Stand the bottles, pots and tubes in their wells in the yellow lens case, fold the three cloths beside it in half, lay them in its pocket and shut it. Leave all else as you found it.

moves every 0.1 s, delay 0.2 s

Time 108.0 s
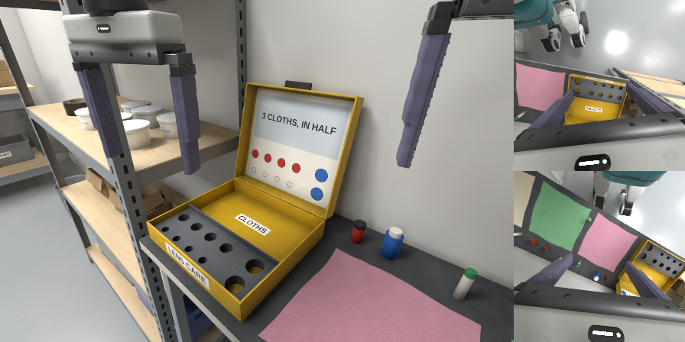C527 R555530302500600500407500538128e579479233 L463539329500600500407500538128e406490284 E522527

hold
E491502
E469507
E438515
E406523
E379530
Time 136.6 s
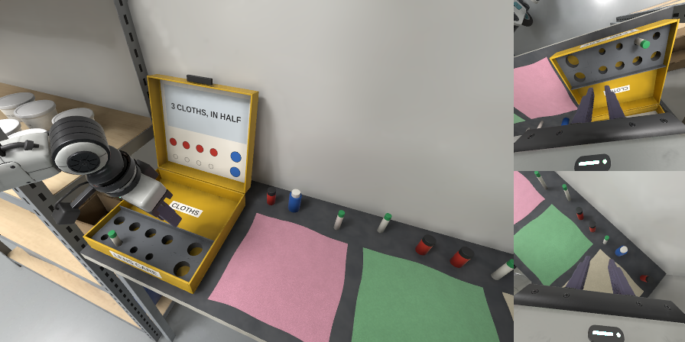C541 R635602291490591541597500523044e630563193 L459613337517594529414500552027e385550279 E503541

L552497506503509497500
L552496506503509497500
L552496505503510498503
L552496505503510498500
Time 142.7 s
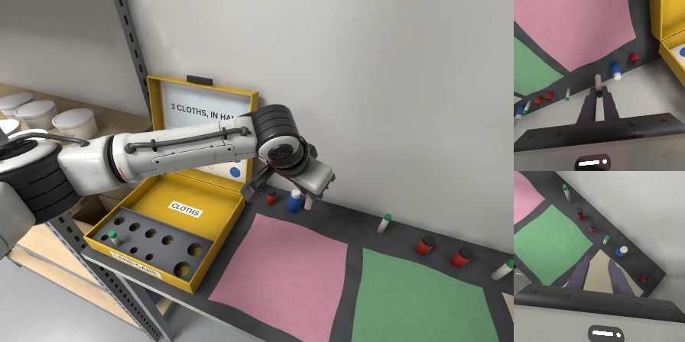C541 R635603291490591541597500523044e630563193 L528605348535584541423500564014e431553302 E503541

L461500499500482500500e480495497
L461500498500483500500
L461500498499483501500
L461500498499482501500
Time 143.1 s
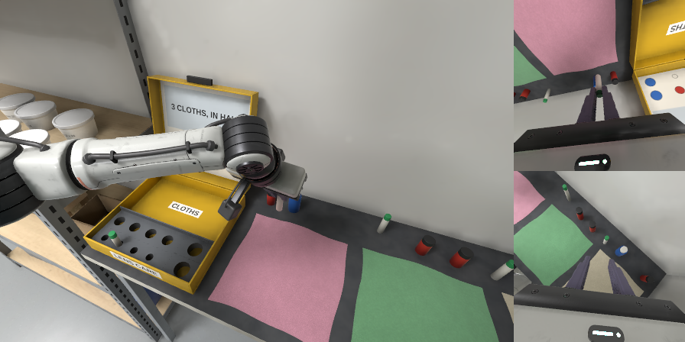C541 R635603291490591541597500523044e630563193 L510605347522584549409500541014e421552300 E503541

L461501497500482500500
L461500497500482500500
L460500498499482501500
L460500498500482501500e484497494
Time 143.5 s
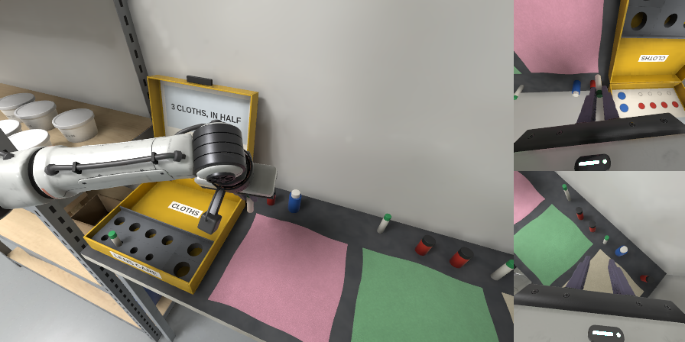C541 R635603291490591541597500523044e630563193 L490605346507585553401501511014e413553297 E503541

L460500497500482500500
L460499497500483500500
L461500496499483501500
L461501496499482501500
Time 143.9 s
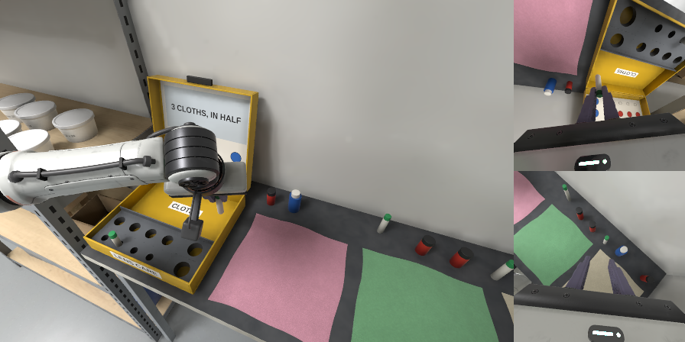C541 R635603291490591541597500523044e630563193 L475605345494585553401501488014e405553294 E503541

L461500496500482500500
L460500496500482500500e484497491
L460500496500482501500
L461499496500482501500
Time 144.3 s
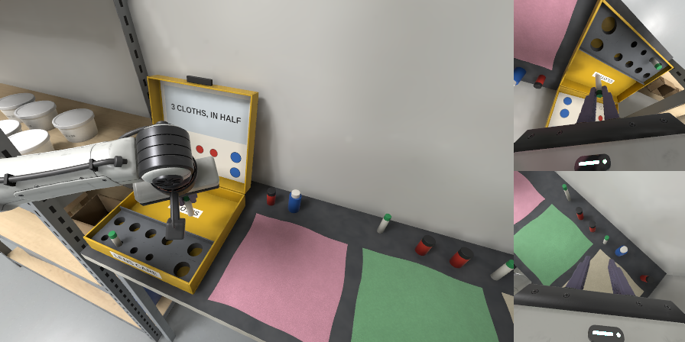C541 R635603291490591541597500523044e630563193 L455605343478585548409501458014e398553290 E503541

L461500495500482500500
L461500495500483500500
L461500495500483501500
L461500495499482501500e487496490
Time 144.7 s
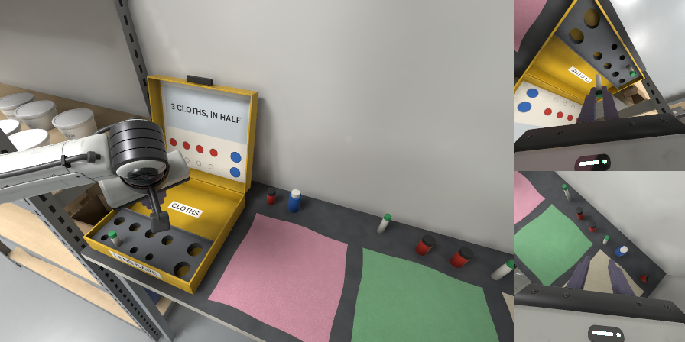C541 R635603291490591541597500523044e630563193 L440605341468585542422501438014e392553285 E503541

L461500495499482500500
L462499495500482500500
L462501494500482501500
L462507495500483501500
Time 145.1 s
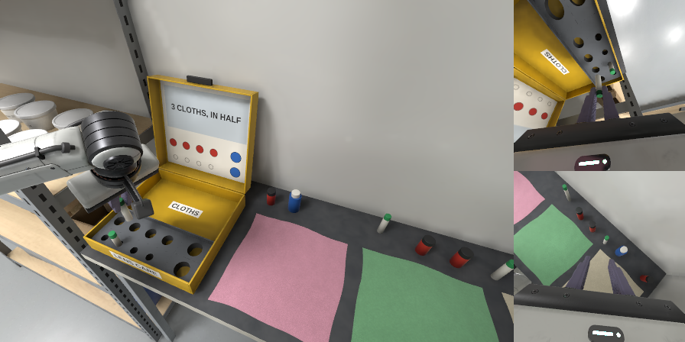C541 R635603291490591541597500523044e630563193 L422605338457585531442500419014e386552280 E503541

L465515495500484500500
L478523497500490500500
L491527499500496500500
L498523500e500504499
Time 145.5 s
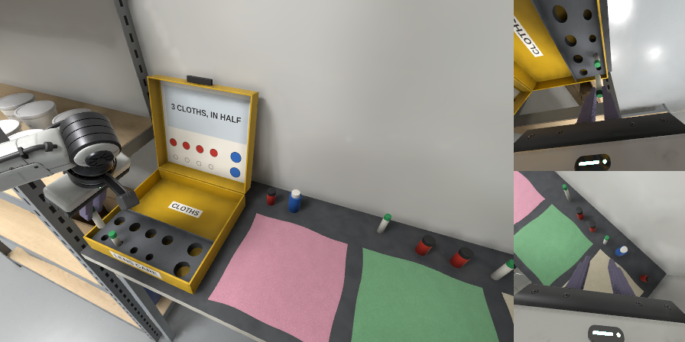C541 R635603291490591541597500523044e630563193 L408611336451585520461500408014e383554276 E503541

L501515500501500500500
L501506500
hold
hold
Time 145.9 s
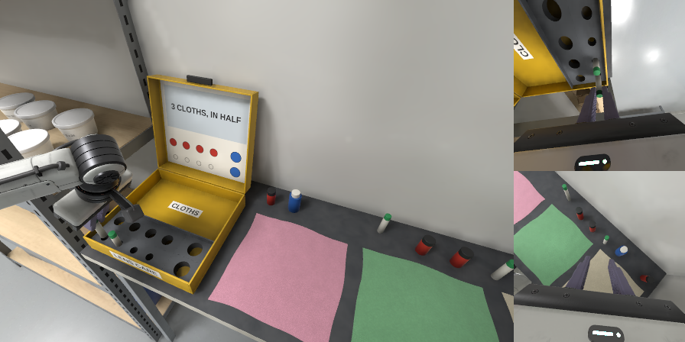C541 R635603291490591541597500523044e630563193 L408618336451585520462500407014e383555275 E503541

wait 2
L500500500
L499501500
L499503500
L500504500
L500504500
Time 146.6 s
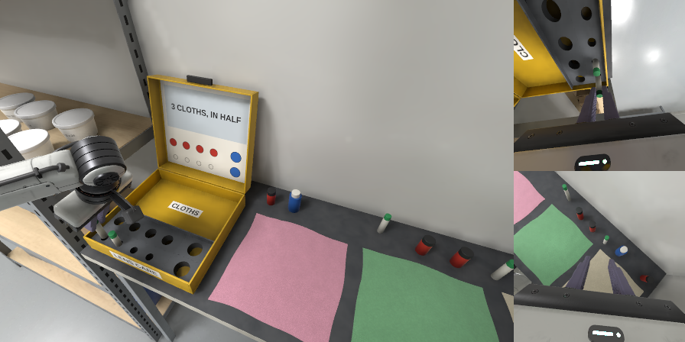C541 R635603291490591541597500523044e630563193 L408618336451585520462500407014e382555275 E503541

L500504500
L500505500
L500505500
L500505500
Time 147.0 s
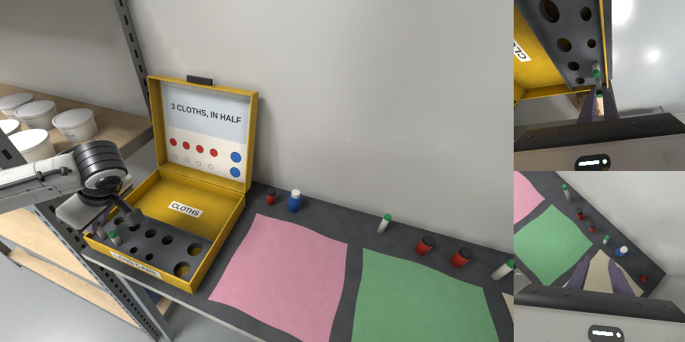C541 R635603291490591541597500523044e630563193 L408620336451585520462500407014e383556275 E503541

L500506500
L500506500
L500506500
L500505500
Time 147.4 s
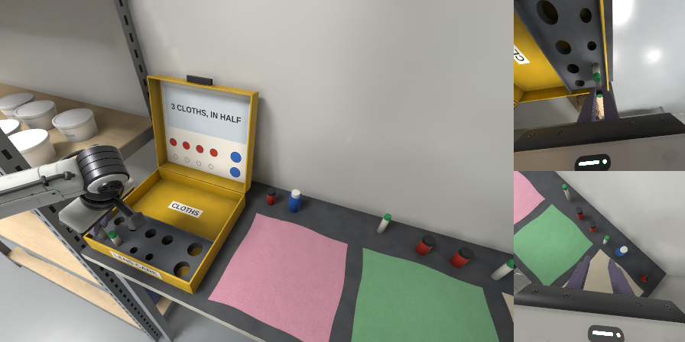C541 R635603291490591541597500523044e630563193 L408623336451585520462500407014e383557275 E503541

L500504500
hold
hold
hold
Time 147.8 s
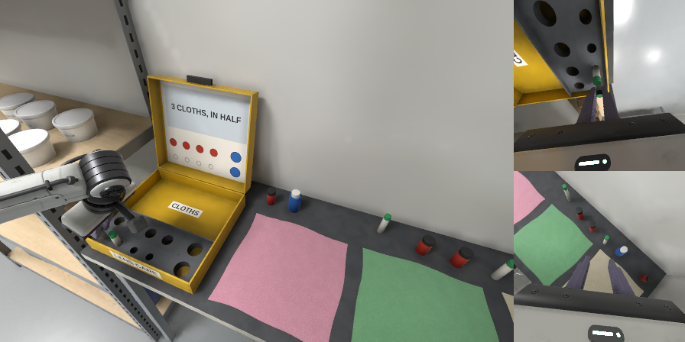C541 R635603291490591541597500523044e630563193 L407625336451585520462500407014e383558275 E503541

L500501500500500500510
L500501500500500500508
hold
hold
L500500500
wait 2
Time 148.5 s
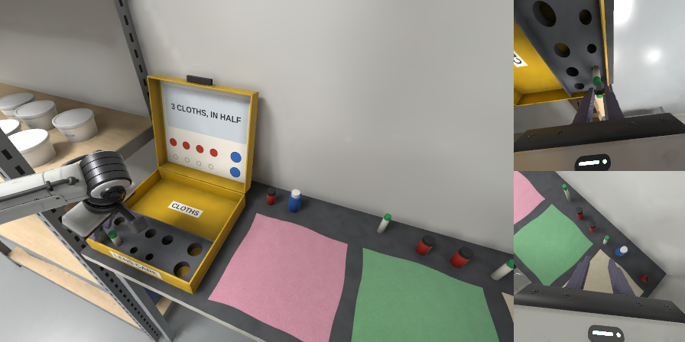C541 R635603291490591541597500523044e630563193 L408625336451585520462500407022e383558275 E503541

hold
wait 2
L500493500
L501484500
L506476502500502500500
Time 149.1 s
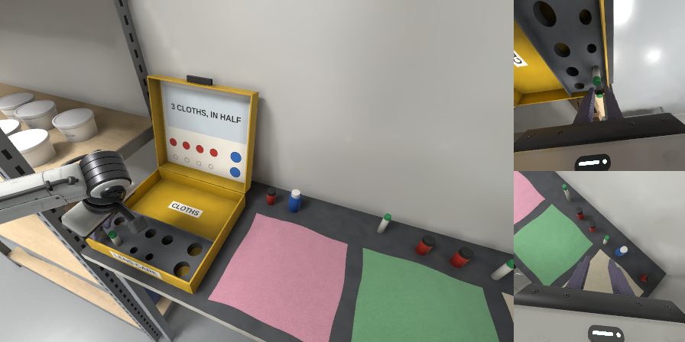C541 R635603291490591541597500523044e630563193 L408624336451585520462500407022e383558275 E503541

L514473505499505500503
L529480510499510499500
L542490515500514499505e518497519
L547496517500515499500
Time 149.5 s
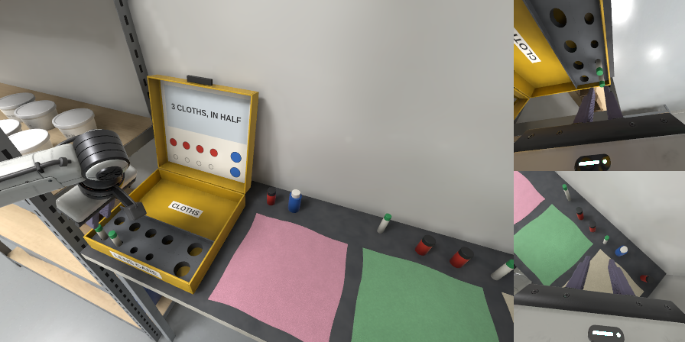C541 R635603291490591541597500523044e630563193 L415613339454585524454500411022e385555278 E503541

L548498517499516499507
L549499517499516499500
L549499516499516499500
L548500516500517499500e526499517
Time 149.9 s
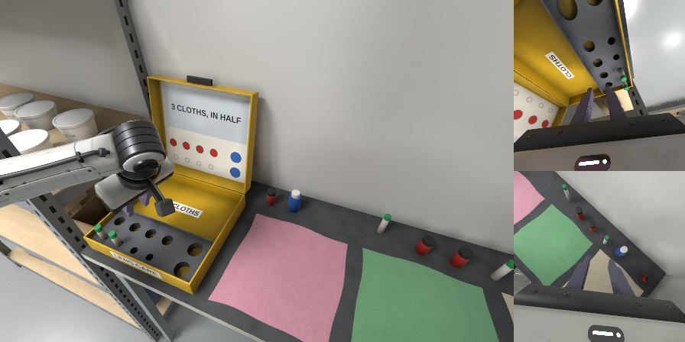C541 R635603291490591541597500523044e630563193 L436612346462586533434500424029e396556288 E503541

L548500516500517499504e526496516
L549499516499516499500
L549499516499516499500
L549499516499517499500
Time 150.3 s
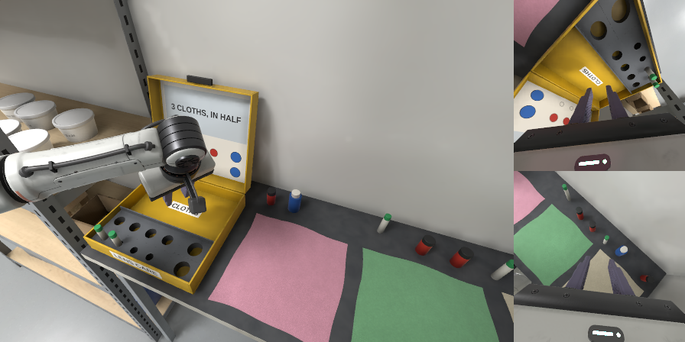C541 R635603291490591541597500523044e630563193 L458612353471587540418499443033e408555295 E503541

L549499515500517499504
L549499515500516499500e529497509
L548499515499516499500e530496508
L548499515499516499500e532496507
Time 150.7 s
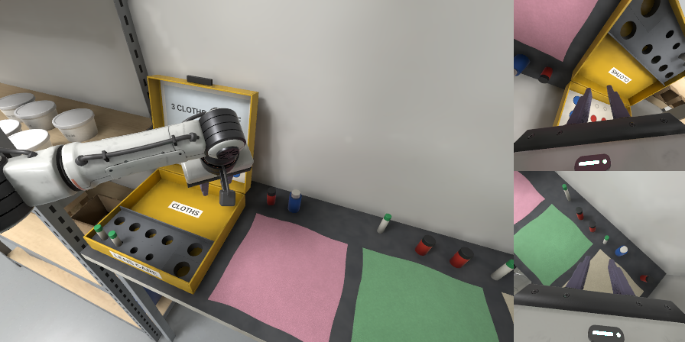C541 R635603291490591541597500523044e630563193 L480612360483588545406499466037e422555300 E503541

L549499515499516499504e532496505
L548502515499516499500e534499503
L545508515499515499500e534500501
L533516512500511499500
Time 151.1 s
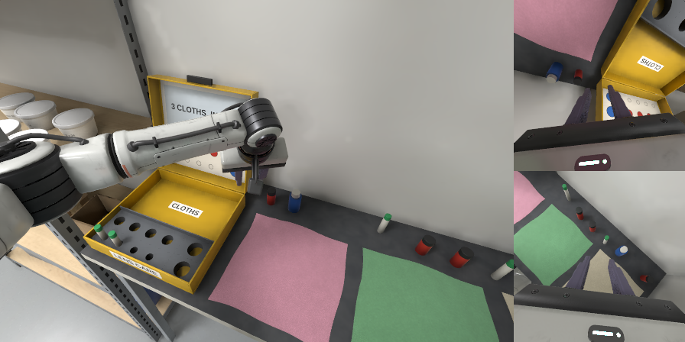C541 R635603291490591541597500523044e630563193 L501612367494589545401499489041e438553302 E503541

L518521509501506499500
L507519505
L502513503
L501507501
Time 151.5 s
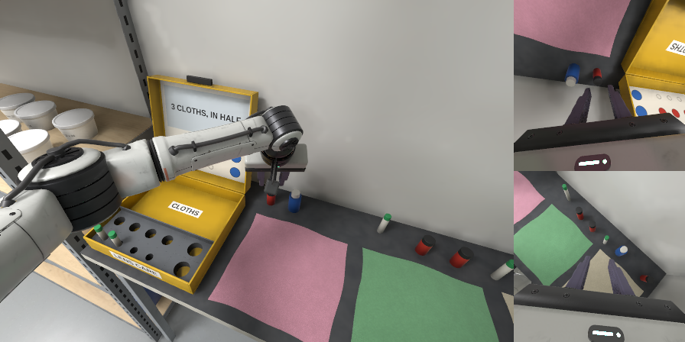C541 R635603291490591541597500523044e630563193 L511620371500589545400500500041e446556302 E503541

L500502500
L499500500500500500500
hold
hold
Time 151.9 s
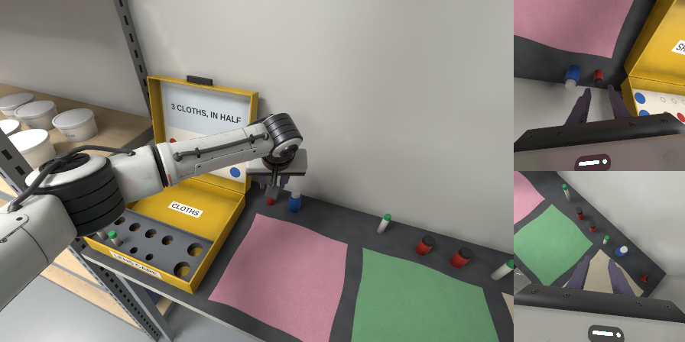C541 R635603291490591541597500523044e630563193 L511621371500589546400500500041e447557301 E503541

hold
L500503500
L500506500
L500511500
L500514500
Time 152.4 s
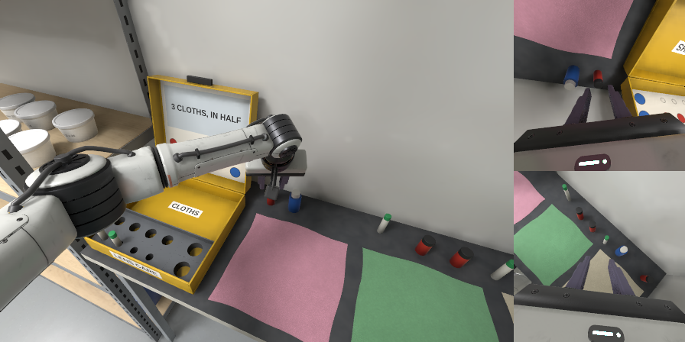C541 R635603291490591541597500523044e630563193 L511623371500589546400500500041e447557301 E503541

L500514500
L500511500
L499508500
L499506500
